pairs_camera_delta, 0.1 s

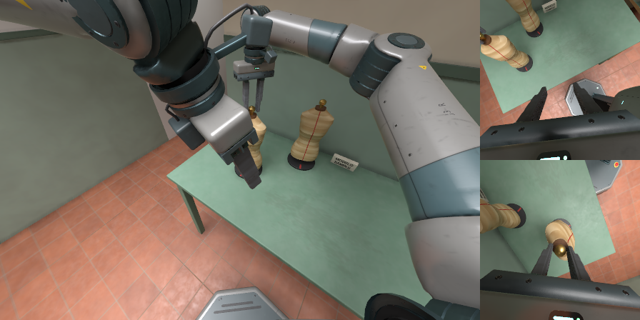R 46 -198 640, 0 70 71, -94 24 -23, 37. L 3 15 318, 29 51 81, 57 59 -58, 68. Base. Camera 665, 0 -70 -71

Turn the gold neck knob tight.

R: position x=+0 y=+0 z=+0 rotation rx=-0.1 ry=-6.3 rz=-6.1 | L: position x=+0 y=+0 z=+0 | base forward=+0 left=+0 turn_left=+0.0
